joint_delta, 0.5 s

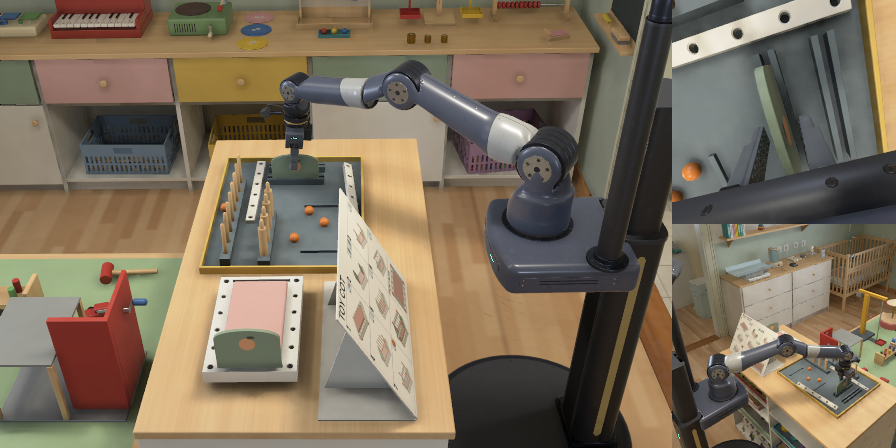R joints 33 80 19 3 76 -33, 648 -371 74, 8 0 -100, -2 -100 0, 34. Torso joints 589. Base. Camera 512 1504 1196, 1 -81 -58, -100 0 -2

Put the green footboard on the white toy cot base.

R500496509500492500466
